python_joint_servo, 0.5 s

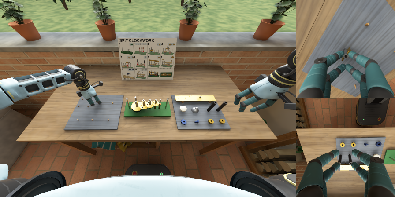R joints 28 103 -19 119 -75 93 114, 359 -407 207, 0 0 -100, 0 100 0, 29, tips 19 -22 131, 19 22 131, -19 22 131, -19 -22 131. L joints 98 60 -114 93 -87 73 -111, 495 332 46, 0 0 -100, -80 -60 0, 7, tips 19 12 131, 19 -11 132, -19 -6 130, -19 6 130. Torso joints 679. Base. Head 0 52. Camera 128 0 552, 61 0 -79, 0 -100 0
right.servo_j([0.494, 1.803, -0.338, 2.076, -1.311, 1.616, 1.988])
right.gripper.move(0.029)
right.move_thumb(0.019, -0.022, 0.131)
right.move_index(0.019, 0.022, 0.131)
right.move_middle(-0.019, 0.022, 0.131)
right.move_ring(-0.019, -0.022, 0.131)
left.servo_j([1.704, 1.046, -1.987, 1.617, -1.516, 1.266, -1.945])
left.gripper.move(0.007)
left.move_thumb(0.019, 0.012, 0.131)
left.move_index(0.019, -0.011, 0.132)
left.move_middle(-0.019, -0.006, 0.130)
left.move_ring(-0.019, 0.006, 0.130)
torso.move(0.679)
base.move(0.000, 0.000, 0.000)
head.move(0.001, 0.907)

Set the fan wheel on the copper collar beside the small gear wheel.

right.servo_j([0.494, 1.801, -0.335, 2.075, -1.311, 1.619, 1.988])
right.move_thumb(0.019, -0.023, 0.131)
right.move_index(0.019, 0.023, 0.131)
right.move_middle(-0.019, 0.023, 0.131)
right.move_ring(-0.019, -0.023, 0.131)
left.servo_j([1.875, 0.975, -1.932, 1.738, -1.422, 1.434, -1.763])
left.gripper.move(0.000)
left.move_thumb(0.019, 0.004, 0.128)
left.move_index(0.019, 0.003, 0.126)
left.move_middle(-0.019, 0.003, 0.126)
left.move_ring(-0.019, -0.003, 0.126)
